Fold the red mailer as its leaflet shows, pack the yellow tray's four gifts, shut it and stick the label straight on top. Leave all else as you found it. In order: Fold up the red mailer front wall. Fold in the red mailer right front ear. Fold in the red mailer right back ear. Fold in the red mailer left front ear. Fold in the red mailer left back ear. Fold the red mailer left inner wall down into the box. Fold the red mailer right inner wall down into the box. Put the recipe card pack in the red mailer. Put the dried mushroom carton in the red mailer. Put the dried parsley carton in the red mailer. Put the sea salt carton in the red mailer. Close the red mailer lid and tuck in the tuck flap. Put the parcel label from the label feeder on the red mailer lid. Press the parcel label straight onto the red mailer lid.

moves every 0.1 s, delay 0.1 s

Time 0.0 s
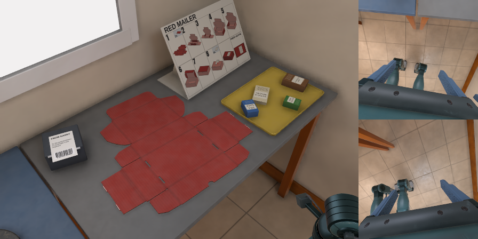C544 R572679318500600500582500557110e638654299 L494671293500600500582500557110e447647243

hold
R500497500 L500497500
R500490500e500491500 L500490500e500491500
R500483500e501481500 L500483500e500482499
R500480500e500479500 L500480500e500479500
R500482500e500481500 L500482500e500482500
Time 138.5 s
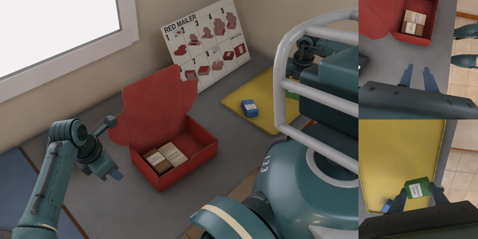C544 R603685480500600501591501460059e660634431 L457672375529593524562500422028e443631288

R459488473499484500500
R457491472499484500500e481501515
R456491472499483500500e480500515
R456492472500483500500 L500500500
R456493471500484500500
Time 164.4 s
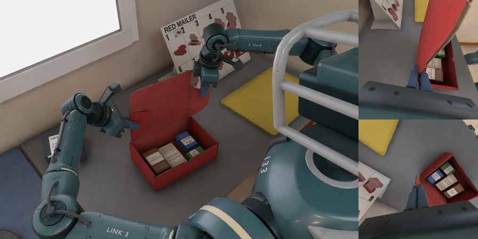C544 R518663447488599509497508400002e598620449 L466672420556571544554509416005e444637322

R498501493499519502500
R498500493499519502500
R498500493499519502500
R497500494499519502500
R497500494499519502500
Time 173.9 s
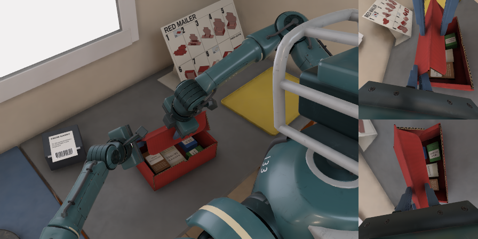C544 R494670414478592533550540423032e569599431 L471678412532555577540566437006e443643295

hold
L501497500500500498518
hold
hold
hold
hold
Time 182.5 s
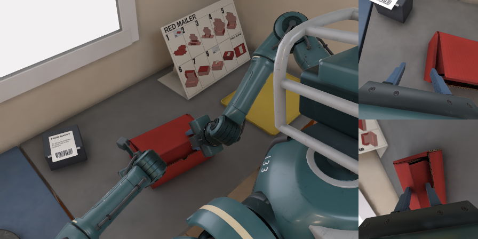C544 R509683417465576555542565437038e570600433 L467689388471581550584497554064e443644297

R499500502499500499500
R498494504494500496500
R497487506489501493500
R497483507487501491500
R496483508486500491500e516494505
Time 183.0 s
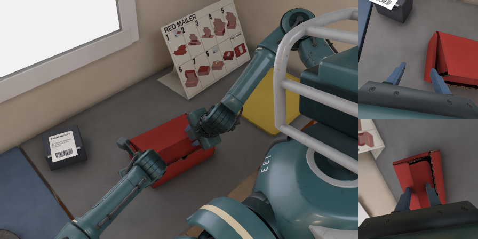C544 R509678418473586544547552428037e576598435 L467689388471581551584497554064e443644297

R495484509486500491500
R495484510487500491500
R494485510487500491500
R494486511486501491500
R493487511486501491500
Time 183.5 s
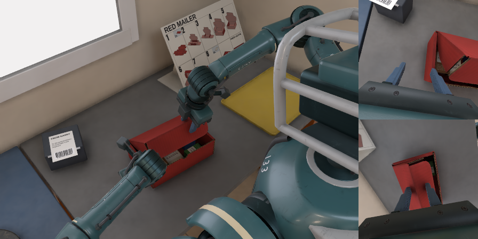C544 R506669422488597520553523419037e580599437 L467689388471581551584497554064e443644297

R493488511487500491500
R495493507
R498499503498500499500
hold
R500500500500500500500 L500500500500500500500
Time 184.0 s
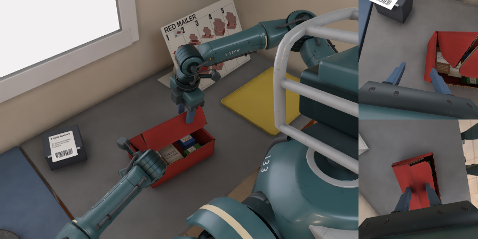C544 R504666425496600507555508417037e578602438 L467689388471581551584497554064e443644297

hold
hold
R499501501
hold
hold
L510495496503497505503
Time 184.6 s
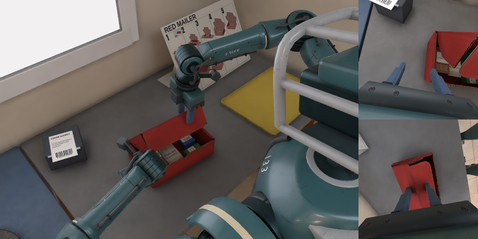C544 R504666425496600508555508417037e578602438 L467689388471581551584497554064e443644297

L521490493507495509500
L530492504506497507495
L533497518
L534502526
L531505526e513509550
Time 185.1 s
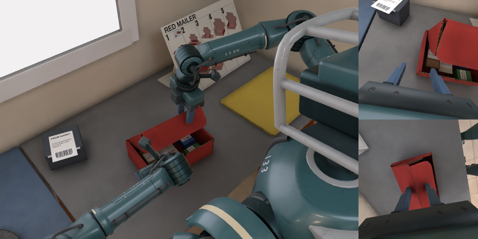C544 R504666425496600508555508417037e578602438 L482687393461574555582500557062e445650316

L517510522
L503513517
L498510509
L499503503500500500500
hold
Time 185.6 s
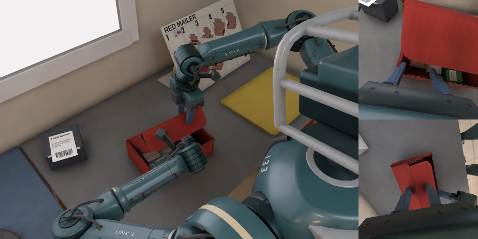C544 R504666425496600508555508417037e578602438 L486691401461574554582501558062e448653325

L500500500
L499501501500500500505
L496508507
L493516513500500500497
L493517513
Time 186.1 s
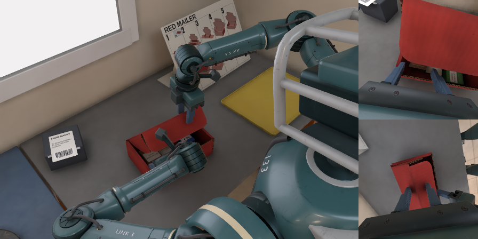C544 R504666425496600508555508417037e578602438 L484694404461574554582501558067e449654325

L494516510
L494515508
L495512506
R500500500 L496511505
L497509503
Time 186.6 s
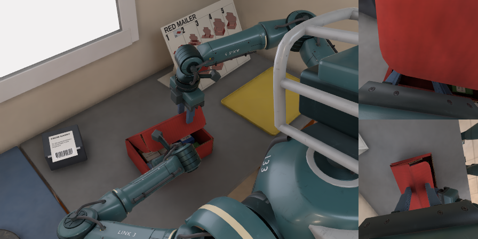C544 R504666425496600508555509417037e578602438 L482700408461574555582501558064e450657326

L498507502
hold
hold
hold
L500502499500500500483
hold
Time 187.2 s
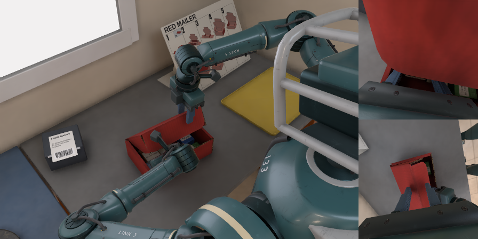C544 R504666425496600508555509417037e578602438 L481702409461574555582501557064e450657326

hold
L500502499
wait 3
L501502500
L503502501
L505502502
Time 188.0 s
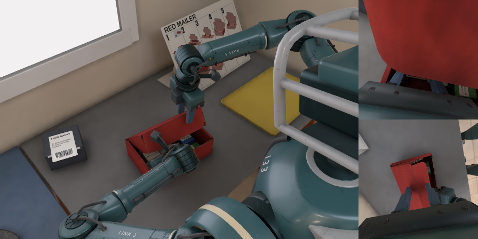C544 R504666425496600508555509417037e578602438 L481702409461574555582500557053e450657326

L505502503
L504502502
hold
hold
L500500500500500500500
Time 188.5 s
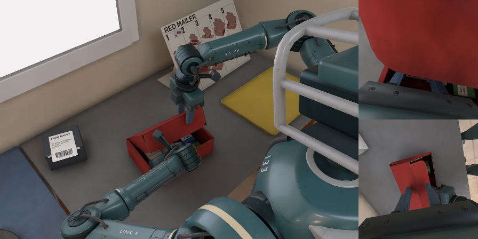C544 R504666425496600508555509417037e578602438 L483702410461574555582500558053e451658327

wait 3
R500501500505499504495 L500500500500500500514
R500503501510498508500 L500500500500500500509
R501503501512498509500 L502496498
R501502501512499508500 L504491495499501500500
R500501500508499505500 L506484490
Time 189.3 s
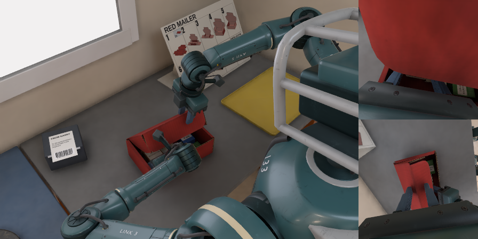C544 R504667425484596524555529421032e581598437 L484699409461574555582500557062e450657327

R500501501 L509478485
R500502501 L512473482
L511471480499499499500
L497475476494499496500e491481490
L480481473489500493500
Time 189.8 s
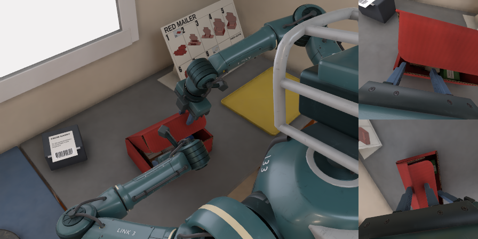C544 R504667425482595526555531422032e581598437 L487686398463577552582500557062e448651325

L467485473486500490500
L461488474484500489500
L459488477484500489500
L461488480486500490500
L476491488492500494500
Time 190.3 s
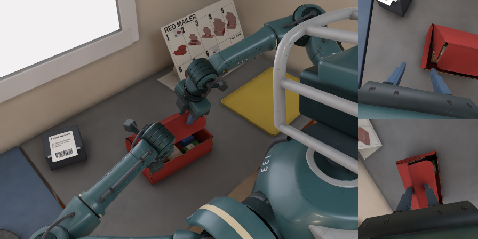C544 R504667425482595526555531422032e581598437 L467678385480594529582500557062e442641305

L492497496497500498500
hold
hold
R501505498503500503500
R503509496507499506500
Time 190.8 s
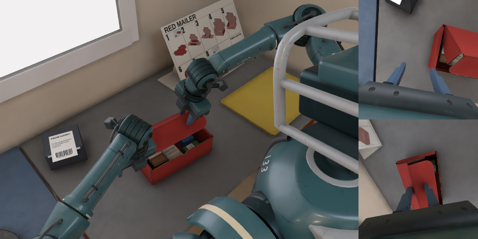C544 R505668425481594528554534423032e582598437 L465678384482595526582500557062e442641304

R503512495510499507500
R503513496511500507496
R502513497510500507500
R500511498509500507500e492498495
R500507499506500504500
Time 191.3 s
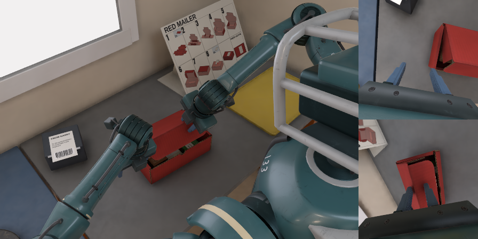C544 R506674423470585543549552431029e579596436 L465678384481595526582500557062e442641304

hold
R500501500500500500500
hold
hold
hold
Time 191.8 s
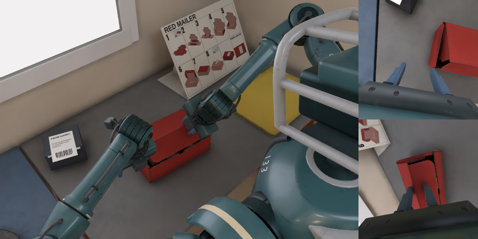C544 R506675423468583546548556432029e579596435 L465678384481595526582500557062e442641304

R500502500500500500512
R501503500500500500524
R501505499
R501506499500500500513
R500505499
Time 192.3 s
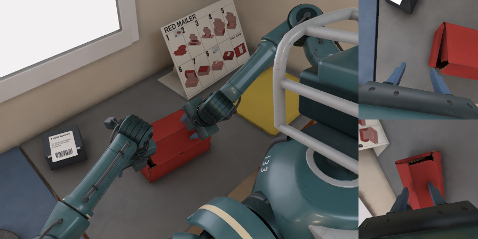C544 R506677422468583546548556432055e578597435 L465678384481595526582500557062e442641304

R500503500500500500496
R498504503501500501500
R496505506502500501500
R495506507502500501500
R496505506502500502500
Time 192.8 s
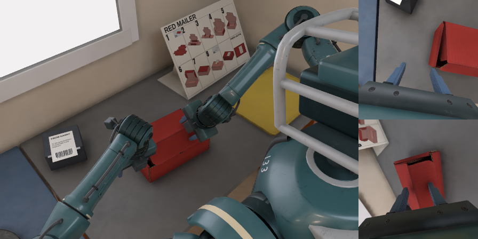C544 R505679424467581547547558434051e577599436 L465678384481595526582500557062e442641304

R498503504
hold
hold
hold
L494507511502501494500
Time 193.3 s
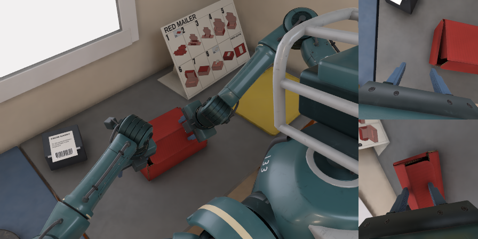C544 R505680425466581548547559434051e577599436 L465678384481595526582500557062e442641304

L488514522504502488500
L485517526505502486500
L487517527505502486500e502509504
L492517529505502487500e502509509
L496518530505502489500e503511514
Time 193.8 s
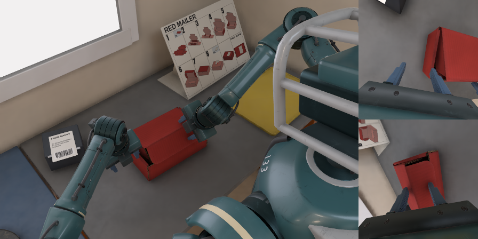C544 R505680425466581548547559434051e577599436 L458687399507593535581474553062e443646306

L500517522503501494500
L502514512
L502512505
L501511502
R499498501500498500500 L500508500
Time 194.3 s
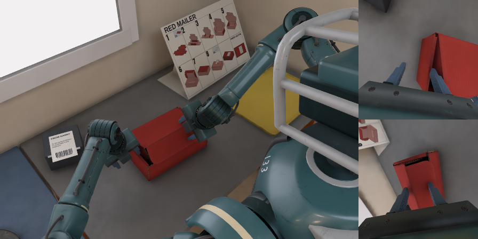C544 R505679425466581548547559434051e577599436 L459692404511592538580469552063e444649310

R498496503500496499503 L500508500
R498494505498497498500
R497494506496500497495
R496495507495501496500
R495497508495500496495
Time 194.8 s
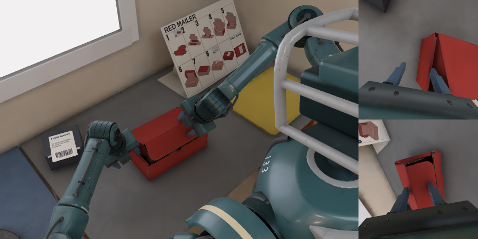C544 R504676427468584543551553433047e580598437 L459692404511592538580469551063e444650309

R495500508496500497500
R495503507497500498500
hold
hold
hold
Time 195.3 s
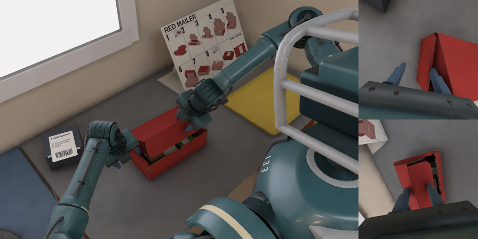C544 R502676429470587538553548431044e580599437 L459693404511592538580469551063e444650309

R499505501503499502496
R499509501505498504500e497499498
R501511500507499505500
R501511499508500506500
R502512497509500507500
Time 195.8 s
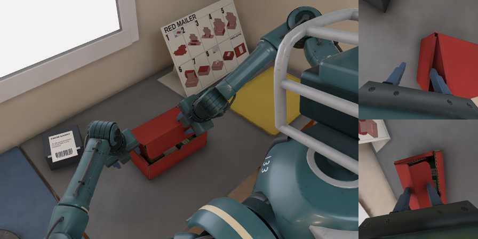C544 R503680428464581546550559437041e578599437 L459693404511592538580469551063e444650309

R502510496508500507500
R502506497505500504500
hold
hold
R499501500
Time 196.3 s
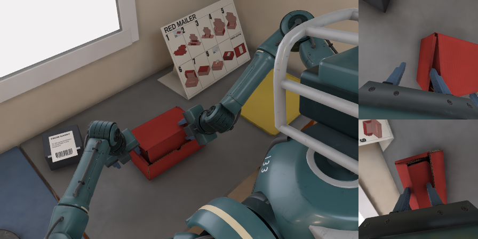C544 R504682427458574553546567442042e576601436 L459693404511592538580469551063e444650309

hold
R499502501499500499508
R501504501494500495500 L499506498
R503506501488500490514 L498503498
R503505500485500488500 L498501497
R503503498484500488504 L497499497
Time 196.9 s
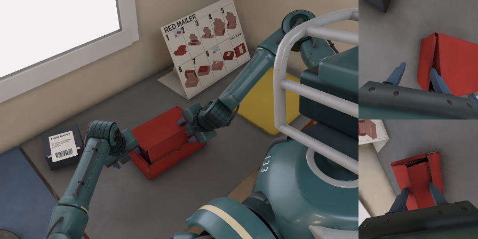C544 R505684427468586541553552433057e578601438 L459692404511592538580469552063e444649309

R504504496484500488500 L497497497
R504504496485500488500 L498495498
R504506496485500488500 L499495498
R503507497485500488500 L498495499
R503508498488500490500 L498496499
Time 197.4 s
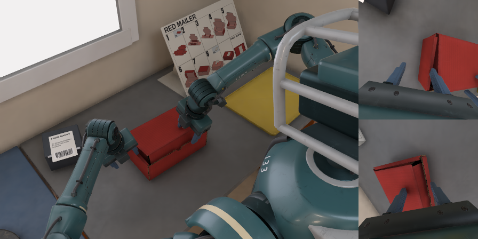C544 R506686425489598514562517423061e578607440 L457690403510592537580470552062e444648309

R502507499491500492504 L499497499
R501507499492500493500 L499497499
R500507500493500495500 L499497500
R500507500497500497497 L499498500
R500507500 L499498500
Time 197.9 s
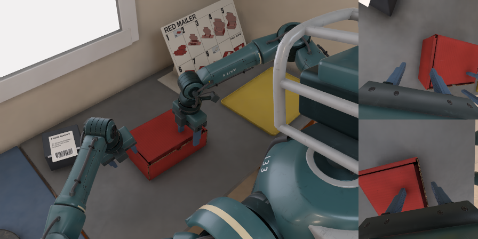C544 R507689424500600500563500422064e576612440 L457689402510592537580470552062e443648308

R501507500 L499497499
R501508500
R502508498 L499499500
R503508496
R505508495
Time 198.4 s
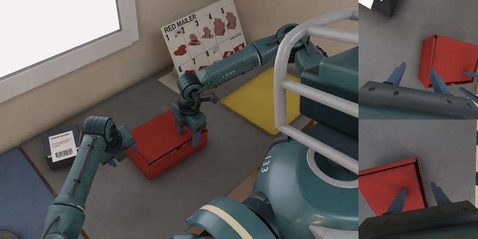C544 R507690424499600502563502422063e576612440 L457688402510592537580471552062e443647308

R506507493
R506507492
R506506493
R504504495497500498500e498499499
R503502497e498499499
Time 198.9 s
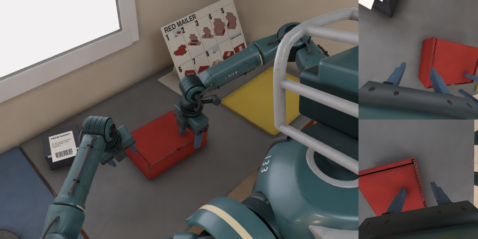C544 R508690422499600502562502422063e577611440 L457688402510592537580470552062e443647308

R502500498
R502499499
hold
hold
hold
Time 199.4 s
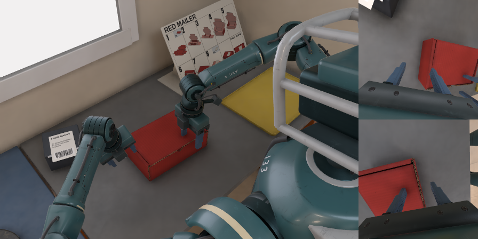C544 R509689422500600500562500422062e577611440 L457688402510592537580470552062e443647308

hold
L497500501500499501500
L493500501501497502500
L489500502502495504500
L485500503502494505500
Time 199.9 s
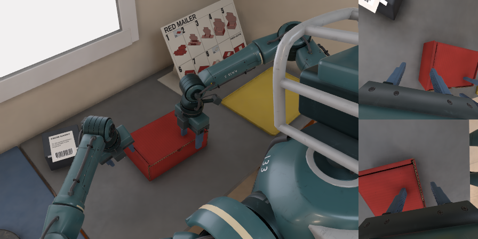C544 R509689422500600500562500422062e577611440 L453688403504592539578473556062e443647308

L481498503503492506500
L476496504504490508500
L473495504505489509500e499495497
L470493504506488510500e499495496
L467491504507487512500e499496496
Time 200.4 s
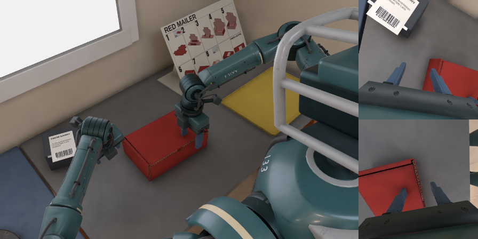C544 R509689422500600500562500422062e577610440 L439685405481587545570479569062e443645306

L464487504508487513500e499496496
L462483504510487513500e499495495
L461479503512486514500e499495494
L461475502514486515500e499495494
L462470501515487516500e499495493
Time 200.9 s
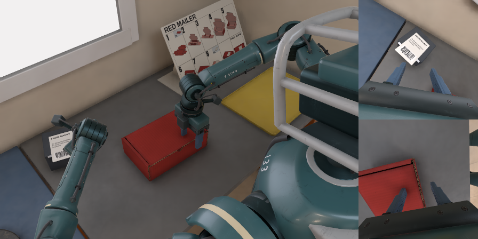C544 R509689422500600500562500422062e577610440 L420675406451570552557480580062e442643303

L464465500516489516500e499495492
L467461500518490517500e499494492
L470458499519492518500e499493490
L474455498519494518500e499493491
L478455497518496518500e500496492
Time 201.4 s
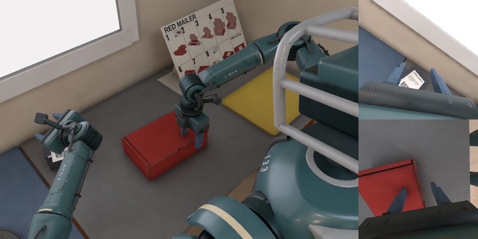C544 R509689422500600500562500422062e577611440 L402654406425531559551471581062e442639299

L482456496516498520500e500496492
L486458495513500522500e500495492
L488463494509501524500e500496492
L490468494505501525500e500494494
L494474494501501527500e500495495
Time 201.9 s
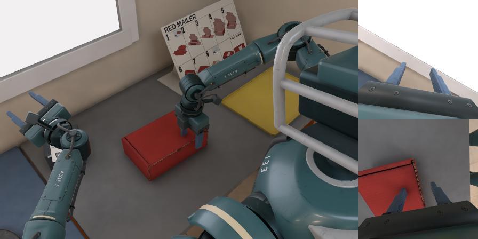C544 R509689422500600500562500422062e577611440 L395632403422486561563478575062e442637295

L498478495498501528500e500497495
L502482496496502527500e501497493
L506486498494504527500e501498493
L509492499493504526500e500495495
L512498501492505526500e500496496
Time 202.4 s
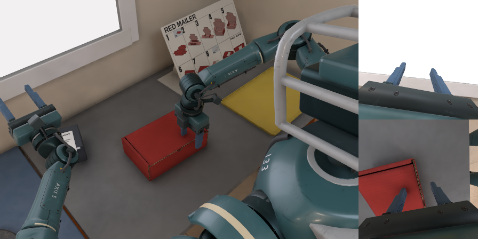C544 R509689422500600500562500422062e577611440 L397624402444455570568524570062e442634292

L514500503491506525500e501498494
L514508503489506523500e501496493
L515514502488506522500
L514517502487506522500
L513522501486506521500
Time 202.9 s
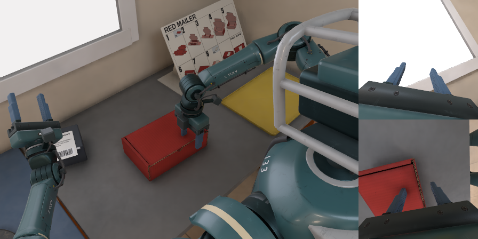C544 R509689422500600500562500422062e577611440 L404631403473455585556565552062e442633289

L512525500486506519500
L511528499486505518500
L508531497485505517500
L506532496485505515500
L505531494486504514500
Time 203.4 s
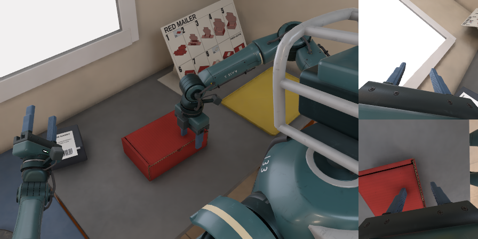C544 R509689422500600500562500422062e577611440 L409645401492473596537589528062e443632286

L503531493486504513500
L501530492487503512500
L500529492488503510500
L500527492489503509500
L499524491490502509500
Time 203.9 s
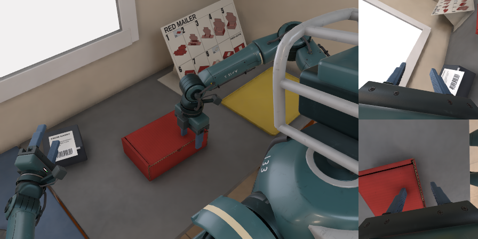C544 R509689422500600500562500422062e577611440 L409661397502496600518598504062e443631284

L498522491491502507500
L498519492492502506500
L498515494493501505500
L498512495495500504500
L499508496496501503500
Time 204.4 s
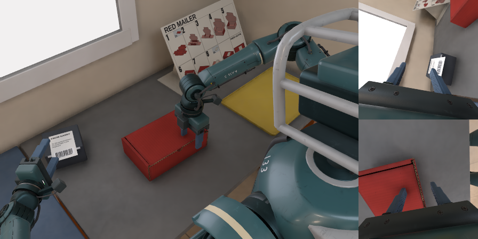C544 R509689422500600500562500422062e577611440 L408671392504511599506599489062e444630283

L499506497
hold
hold
L500500500
hold
R500498500501498500472 L501503501500500500464
